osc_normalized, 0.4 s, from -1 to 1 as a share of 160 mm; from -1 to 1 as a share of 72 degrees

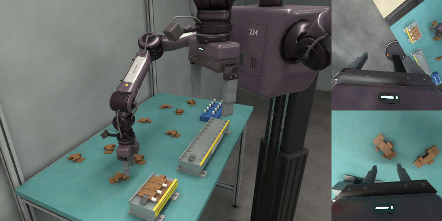R 532 -155 56, 0 1 -100, -53 -85 -1, 57. L 438 266 481, 0 0 -100, 0 -100 0, 110. Base. Camera 716 699 684, -35 -85 -41, -92 39 -3

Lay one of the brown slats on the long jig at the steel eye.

[0.158, -0.111, 0.001, -0.004, 0.002, -0.467, -0.03, 0.001, -0.002, 0.000, 0.000, 0.000, 0.000, -1.00, 0.000, 0.000, 0.000]
